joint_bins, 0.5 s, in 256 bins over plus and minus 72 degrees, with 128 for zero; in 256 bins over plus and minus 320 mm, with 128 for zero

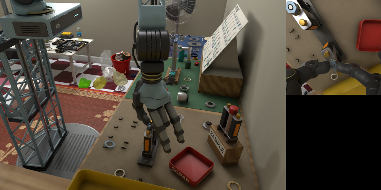R joints 3 60 -43 104 61 43 -37, 595 -369 887, 0 0 -100, 73 -69 0, 13, tips 0 -19 157, 30 108 169, 0 17 159, -30 109 169. Torso joints 620. Base. Camera 634 -916 1359, -10 84 -54, 99 12 0

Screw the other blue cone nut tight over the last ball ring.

131 125 133 128 122 124 100 25 128 127 128 128 128 128 128 130 129 128 128 128 128 128 128 128
